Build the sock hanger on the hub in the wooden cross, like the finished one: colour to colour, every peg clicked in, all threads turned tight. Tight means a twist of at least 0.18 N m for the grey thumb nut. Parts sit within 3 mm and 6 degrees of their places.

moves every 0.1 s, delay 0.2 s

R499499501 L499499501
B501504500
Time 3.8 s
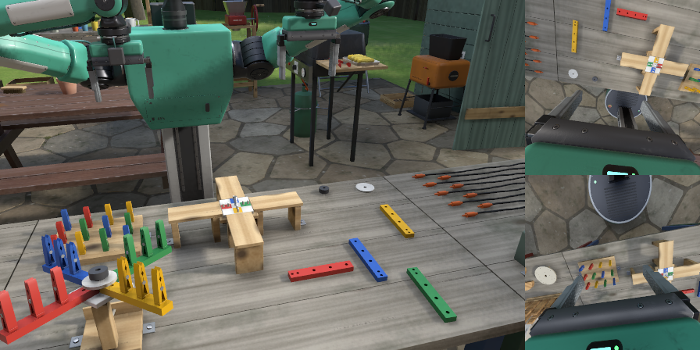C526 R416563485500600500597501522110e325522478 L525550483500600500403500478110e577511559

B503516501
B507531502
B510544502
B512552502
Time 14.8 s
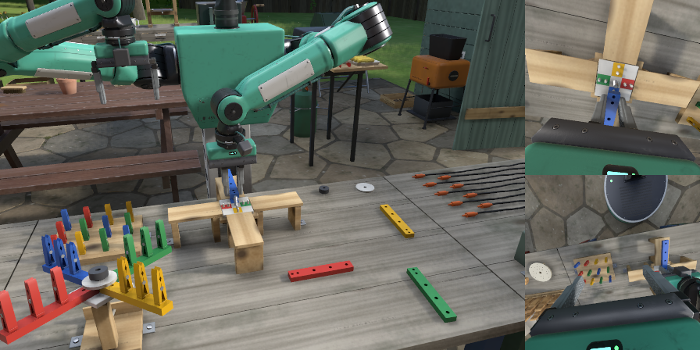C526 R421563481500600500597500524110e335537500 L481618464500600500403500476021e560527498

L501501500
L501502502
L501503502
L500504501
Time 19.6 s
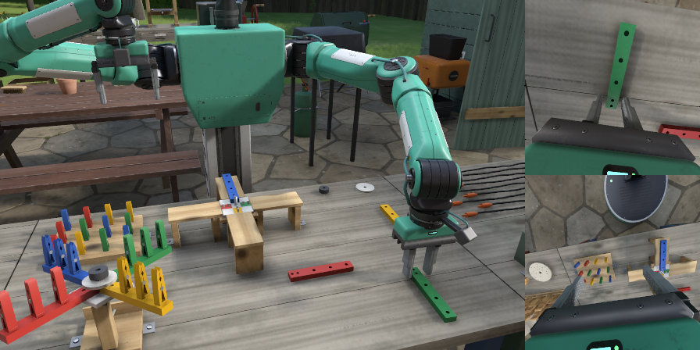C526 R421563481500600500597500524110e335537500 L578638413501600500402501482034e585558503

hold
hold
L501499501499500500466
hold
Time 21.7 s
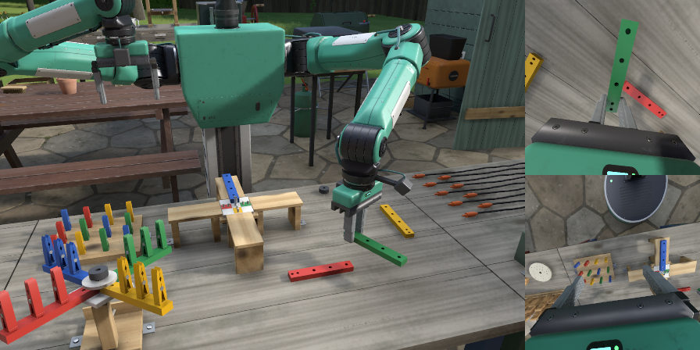C526 R421563481500600500597500524110e335537500 L542624432500600500433500426021e587536507

L456486526500473501500e481480496
L456486525500473500500
L455486525500473500500
L455487526500473501500
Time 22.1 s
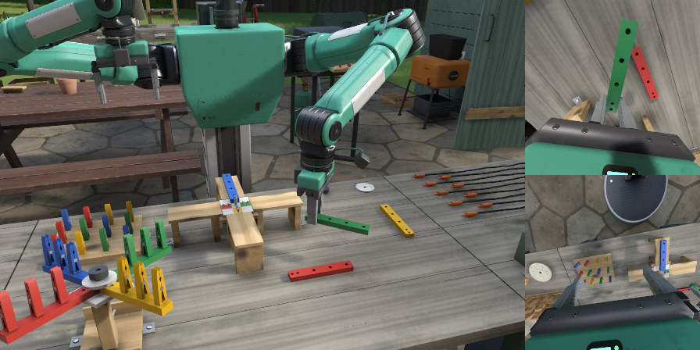C526 R421563481500600500597500524110e335537500 L522618442501600500468500405021e579527505

L456487526500474501500
L457487525500476500500e470480497
L461490522500481500500
L468495519500486500500
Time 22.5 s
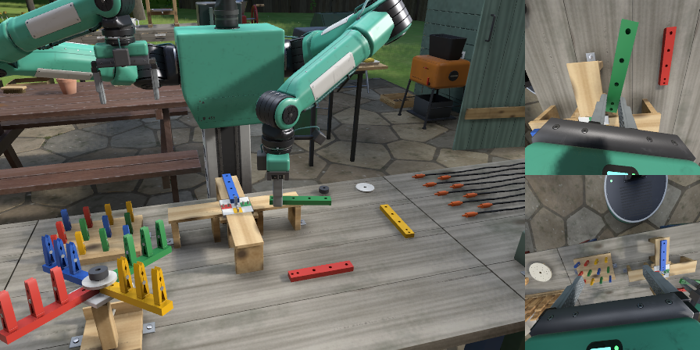C526 R421563481500600500597500524110e335537500 L500612453501600500511500401021e567518504

L481503513500492501500
L491509506
L497508503
hold
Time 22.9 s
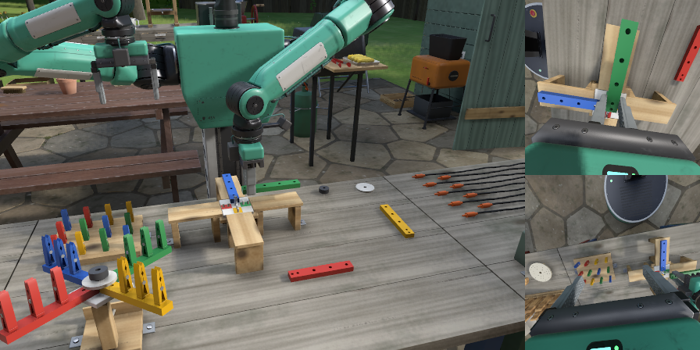C526 R421563481500600500597500524110e335537500 L490613458500600500524500403021e560516502

L501499501
hold
hold
hold
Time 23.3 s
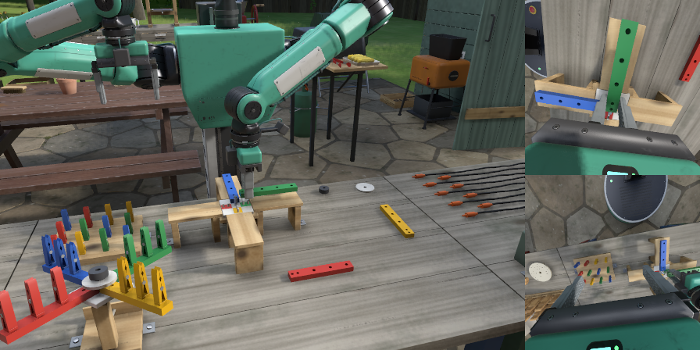C526 R421563481500600500597500524110e335537500 L490614459500600500524500403021e560516502

hold
L501499501
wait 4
L501499501
hold
hold
L500503500
L499506500
L500507501
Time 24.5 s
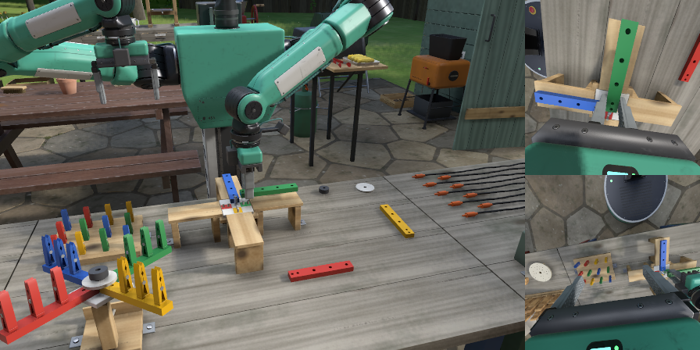C526 R421563481500600500597500524110e335537500 L490615458500600500524500403021e560517502

L501507501
L502505501500500500500
L503502502
L502502502
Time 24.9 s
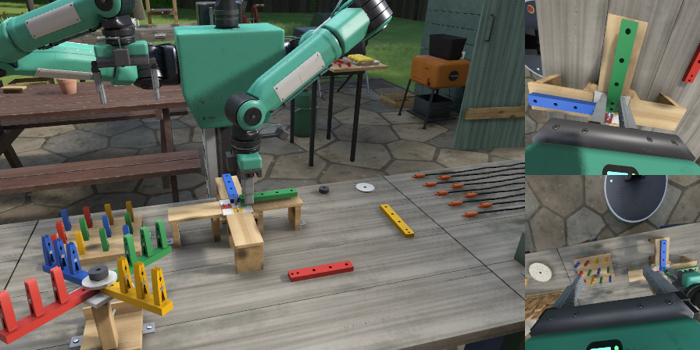C526 R421563481500600500597500524110e335537500 L490618458500600500524500403021e560518501

L500502501
L500503501
L500503501
L500502501
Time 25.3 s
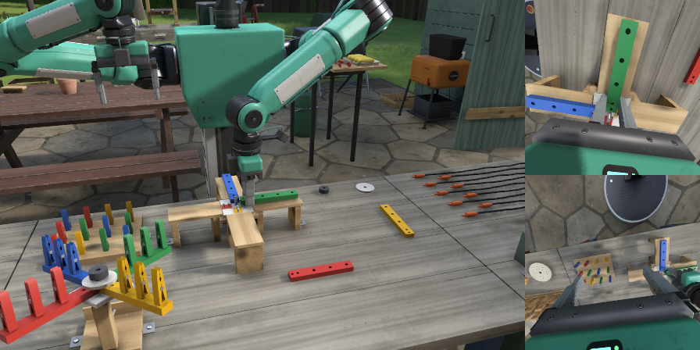C526 R421563481500600500597500524110e335537500 L490620458500600500524500403021e560519501

hold
hold
L501499501500500500515
hold
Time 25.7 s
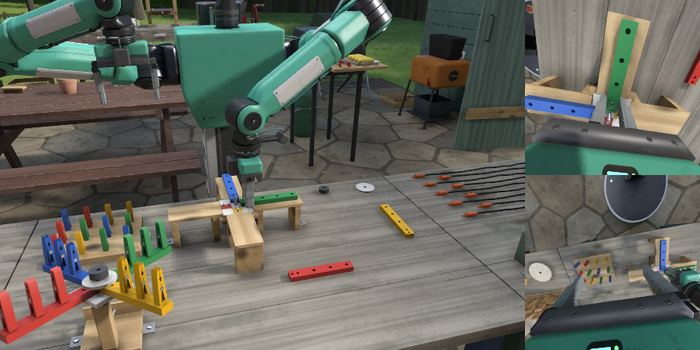C526 R421563481500600500597500524110e335537500 L490620458500600500524500403023e559520500

hold
hold
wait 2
L502489500
L504480496
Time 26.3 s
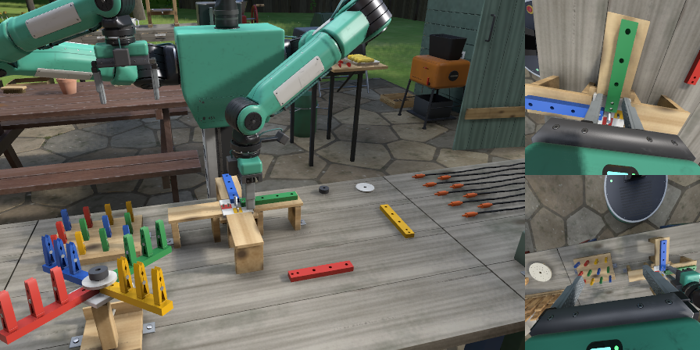C526 R421563481500600500597500524110e335537500 L490620458500600500524500403036e559520500

L510482485e504497502
L517492473500500500508e504506498
L522502464e504516494
L524509459
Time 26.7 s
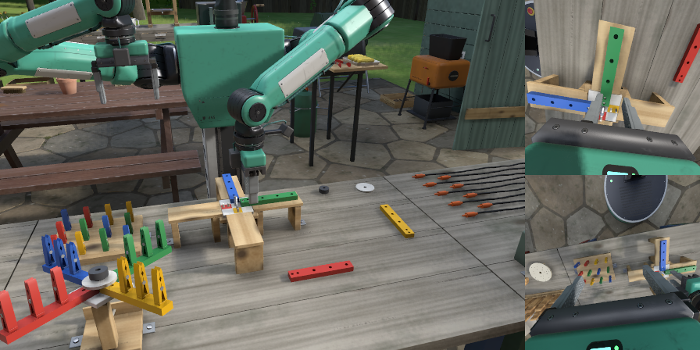C526 R421563481500600500597500524110e335537500 L495614450500600501524501403044e561519501

L525513459
L525515460
L524515460
L524516460
